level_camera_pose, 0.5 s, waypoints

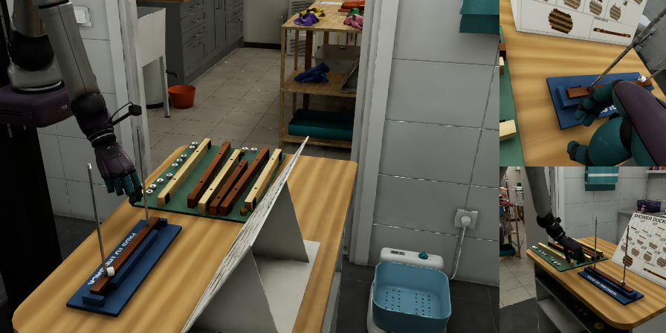R -289 612 1101, 12 99 7, 53 0 -85, 27, tips 15 26 124, 24 68 125, 6 68 125, -10 41 66, -21 39 60. Base. Camera 689, 0 44 90, 100 0 0
R428653525512599507553500415027t500500500i500500500m500500500r500500500l500500500 B500500500

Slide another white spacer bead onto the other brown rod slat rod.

R432657554508599508569500428027
